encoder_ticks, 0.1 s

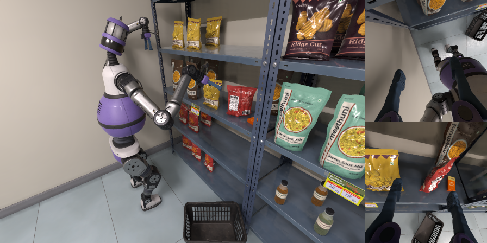R joints 19 60 12 117 -133 81 25, 526 -494 1142, 82 -14 -56, -17 -99 0, 100. L joints 159 35 -129 86 -39 105 -142, 410 260 1346, 0 0 -100, 0 -100 0, 100. Torso joints 265. Camera -188 -1311 1482, 43 77 -48, 85 -52 -8
2269,2726,2180,3383,537,2968,2330,100,3859,2448,586,3022,1599,3242,431,100,265

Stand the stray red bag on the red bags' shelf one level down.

2346,2699,2061,3314,436,2974,2395,100,3859,2449,586,3022,1599,3241,431,100,265
